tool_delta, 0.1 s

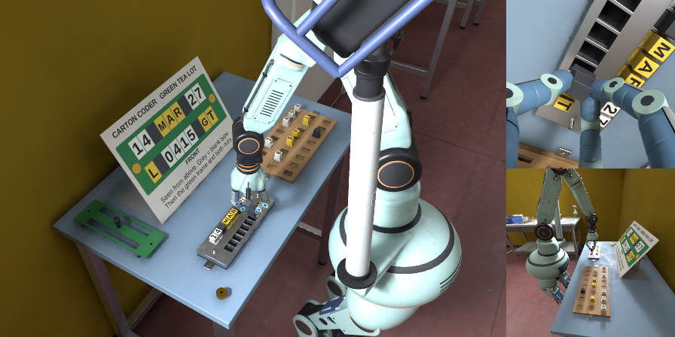R -13 985 841, 0 100 0, -86 0 50, 11, tips 0 -26 148, 6 3 146, -6 3 146. Base. Camera 1049, 0 71 71, 100 0 0

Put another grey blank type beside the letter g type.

R500500506500500500489t500511496i491491493m509493494
